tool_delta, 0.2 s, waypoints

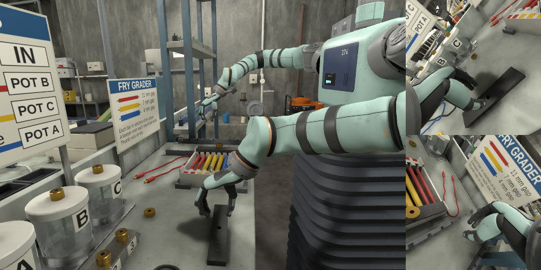R 19 187 957, 0 100 0, -99 0 -14, 16, tips 13 25 105, 18 53 105, 3 54 105. L 22 293 430, 0 100 1, 99 0 -14, 33, tips 13 -17 105, 18 -62 106, 4 -62 106. Base. Camera 1229, -1 26 97, 100 4 0

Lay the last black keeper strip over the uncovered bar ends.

R500500500500500500501t500500500m500500500 L500500513500500499501t500501500i500500500m500500500 B500500500
